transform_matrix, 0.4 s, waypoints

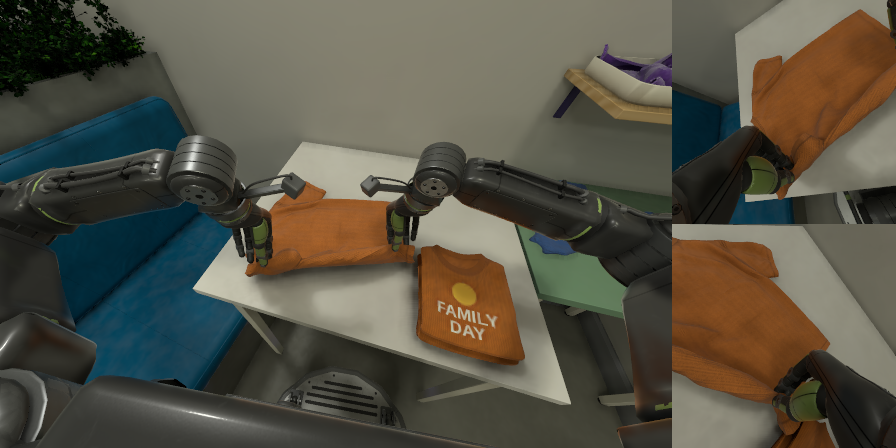R 425 -78 70, -36 -7 -93, 90 21 -37, 0, tips 17 39 125, 21 54 126, 6 51 127, -12 47 122, -28 49 109. L 319 190 111, -38 -8 -92, -90 -19 39, 0, tips 14 -41 125, 21 -53 126, 3 -50 127, -13 -47 122, -28 -49 109. Base. Head 9 49. Camera 99 12 493, 65 10 -75, 15 -99 0
right matrix: -0.223 0.904 -0.364 0.425 0.975 0.212 -0.071 -0.078 0.013 -0.371 -0.929 0.070; gripper: 0.000; thumb: 0.017 0.039 0.125; index: 0.021 0.054 0.126; middle: 0.006 0.051 0.127; ring: -0.012 0.047 0.122; little: -0.028 0.049 0.109
left matrix: 0.209 -0.899 -0.385 0.319 -0.978 -0.192 -0.082 0.190 0.000 0.394 -0.919 0.111; gripper: 0.000; thumb: 0.014 -0.041 0.125; index: 0.021 -0.053 0.126; middle: 0.003 -0.050 0.127; ring: -0.013 -0.047 0.122; little: -0.028 -0.049 0.109
base: 0.000 0.000 0.000
head: 0.149 0.851

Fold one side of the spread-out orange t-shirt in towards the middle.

right matrix: -0.217 0.905 -0.365 0.422 0.976 0.206 -0.069 -0.061 0.013 -0.371 -0.929 0.067; thumb: 0.020 0.078 0.105; index: 0.019 0.032 0.116; middle: 0.005 0.038 0.119
left matrix: 0.207 -0.894 -0.398 0.315 -0.978 -0.189 -0.085 0.207 0.001 0.407 -0.913 0.107; thumb: 0.020 -0.080 0.104; index: 0.019 -0.030 0.115; middle: 0.005 -0.037 0.120
head: 0.150 0.851
